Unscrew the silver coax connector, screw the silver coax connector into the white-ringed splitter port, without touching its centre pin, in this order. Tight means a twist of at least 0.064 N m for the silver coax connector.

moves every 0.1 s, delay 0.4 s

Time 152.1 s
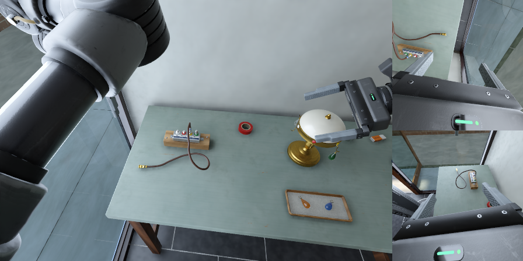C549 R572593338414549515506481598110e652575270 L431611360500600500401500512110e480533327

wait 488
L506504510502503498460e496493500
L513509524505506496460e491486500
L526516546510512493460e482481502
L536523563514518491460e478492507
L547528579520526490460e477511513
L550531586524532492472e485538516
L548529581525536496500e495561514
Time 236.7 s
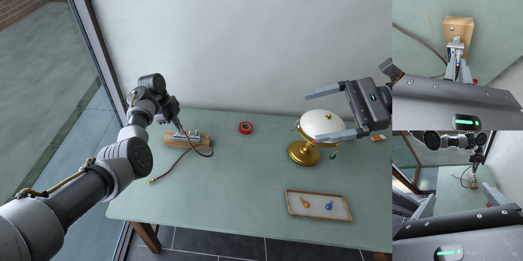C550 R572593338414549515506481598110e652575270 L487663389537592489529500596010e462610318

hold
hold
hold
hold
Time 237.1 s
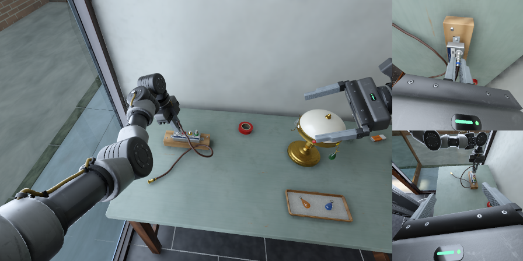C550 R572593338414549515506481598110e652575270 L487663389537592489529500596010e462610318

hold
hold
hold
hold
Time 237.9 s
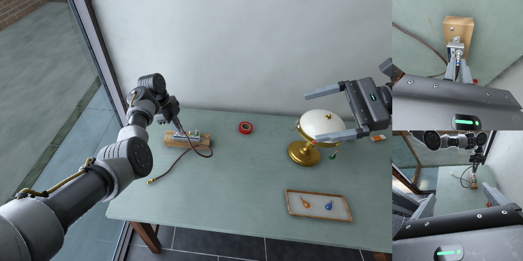C550 R572593338414549515506481598110e652575270 L487663389537592489529500596010e462610318

hold
hold
hold
hold
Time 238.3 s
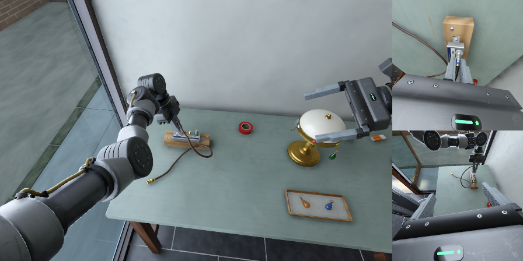C550 R572593338414549515506481598110e652575270 L487663389537592489529500596010e462610318

hold
hold
hold
hold
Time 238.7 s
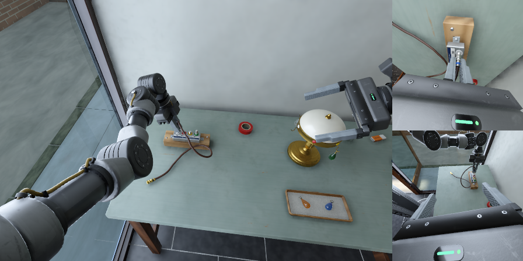C550 R572593338414549515506481598110e652575270 L487663389537592489529500596010e462610318

hold
hold
hold
hold
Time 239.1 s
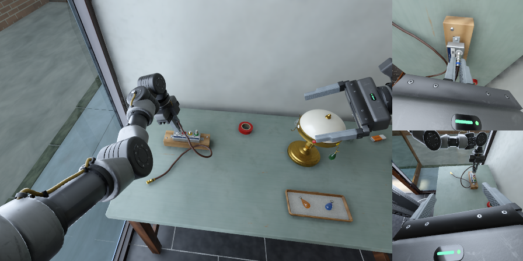C550 R572593338414549515506481598110e652575270 L487663389537592489529500596010e462610318

hold
hold
hold
L500500500
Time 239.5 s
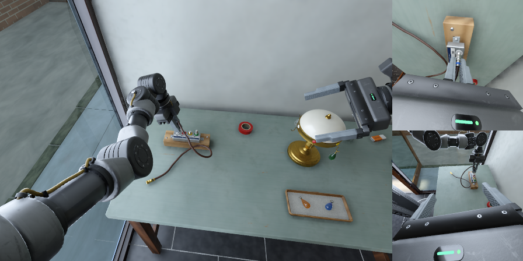C550 R572593338414549515506481598110e652575270 L487663389537592489529500596010e462610318

hold
hold
hold
L500500500500500500510
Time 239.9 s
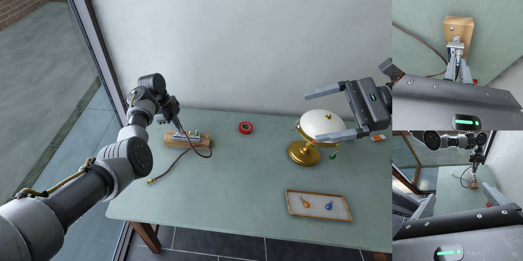C550 R572593338414549515506481598110e652575270 L487663389537592489529500596010e462610318

L500500500500500500507
hold
hold
L499500499501500502500
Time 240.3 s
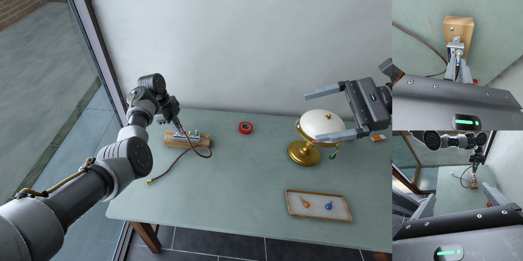C549 R572593338414549515506481598110e652575270 L487663389537592489529500596010e462610319

L498501500502499508500
L498502500504499513500
L497503501505498517500
L497504500506498519500
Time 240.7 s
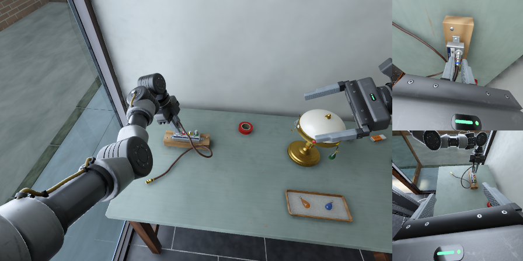C549 R572593338414549515506481598110e652575270 L487663389537592489529500596017e462610319

L496505501506498520500
L497504501505499517500
L497503501503499511500
L499501500501500506489
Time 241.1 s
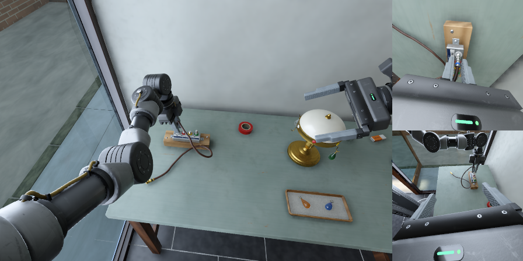C549 R572593338414549515506481598110e652575270 L486663389524597493527500596017e462612317

L500500500500502502500
L500500500500511501500
L500500500500529500500
L500500499500546500500
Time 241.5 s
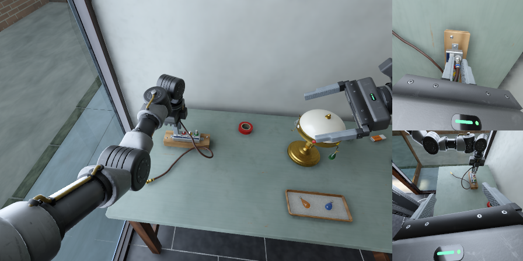C549 R572593338414549515506481598110e652575270 L485665390502600500525500597017e461614316

L500500499500554500500
L500500499500556500500
L500500499500556500500
L500500499500557500500
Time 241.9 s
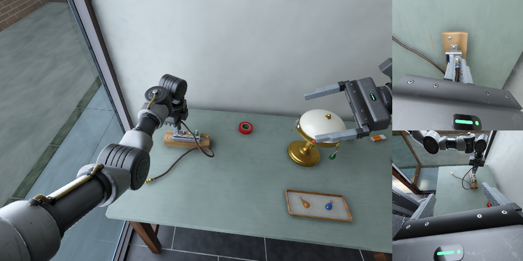C549 R572593338414549515506481598110e652575270 L485665390500600500540500592011e460613317

L500500499500556500500e494485511
L500500499500556500500
L500500499500556500500
L500500499500548500500
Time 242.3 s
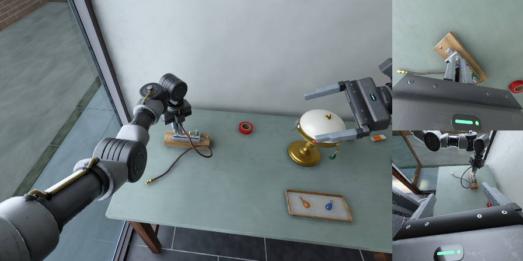C550 R572593338414549515506481598110e652575270 L485665390500600500591500542011e458609320

L500500499499529500500
L500500499499511500500
hold
hold
